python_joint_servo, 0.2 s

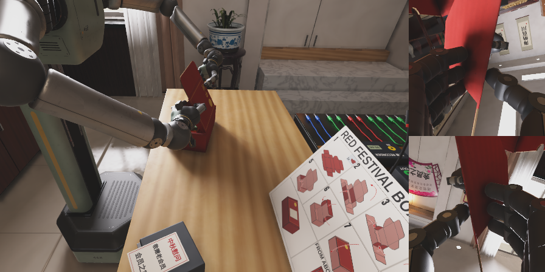R joints 81 68 -124 103 13 46 -51, 485 -165 183, 13 98 -17, -93 6 -37, 18, tips 0 -17 143, 23 18 146, 0 19 146, -23 19 145. L joints 79 41 -117 82 8 60 -47, 523 37 183, -26 -95 -18, 88 -30 36, 21, tips 0 18 143, 23 -19 146, 0 -20 146, -23 -19 146. Torso joints 733. Base. Camera 517 -899 586, 2 81 -58, 100 0 3
right.servo_j([1.414, 1.190, -2.165, 1.791, 0.233, 0.797, -0.886])
right.gripper.move(0.018)
right.move_thumb(0.000, -0.017, 0.143)
right.move_index(0.023, 0.018, 0.146)
right.move_middle(0.000, 0.019, 0.146)
right.move_ring(-0.023, 0.019, 0.145)
left.servo_j([1.387, 0.717, -2.046, 1.425, 0.131, 1.053, -0.828])
left.gripper.move(0.021)
left.move_thumb(0.000, 0.018, 0.143)
left.move_index(0.023, -0.019, 0.146)
left.move_middle(0.000, -0.020, 0.146)
left.move_ring(-0.023, -0.019, 0.146)
torso.move(0.733)
base.move(0.000, 0.000, 0.000)

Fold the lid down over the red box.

right.servo_j([1.399, 1.240, -2.151, 1.875, 0.164, 0.681, -1.099])
right.gripper.move(0.021)
right.move_thumb(0.000, -0.018, 0.144)
right.move_index(0.023, 0.019, 0.146)
right.move_middle(0.000, 0.020, 0.146)
right.move_ring(-0.023, 0.020, 0.146)
left.servo_j([1.448, 0.748, -2.141, 1.519, 0.152, 0.940, -0.986])
left.gripper.move(0.023)
left.move_thumb(0.000, 0.019, 0.144)
left.move_ring(-0.023, -0.020, 0.146)
